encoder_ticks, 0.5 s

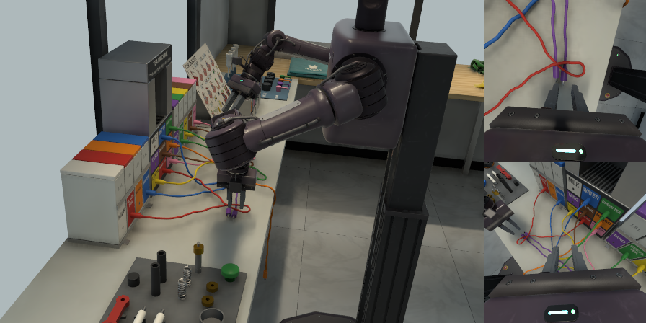R joints -20 64 26 119 -70 3 56, 442 -300 1014, 43 51 -74, 77 -64 0, 24. L joints 66 22 -98 101 -67 -23 76, 362 -12 830, 1 -17 -99, -100 -5 0, 24. Torso joints 785. Base. Camera 181 1315 1620, 11 -89 -44, -99 -15 5
1819,2772,2347,3403,1253,2085,2682,24,2804,2297,935,3194,1289,1788,2913,24,785,0,0,2048

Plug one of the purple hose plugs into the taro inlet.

1818,2772,2347,3403,1253,2085,2681,24,2772,2297,914,3140,1343,1786,2844,10,785,0,0,2048
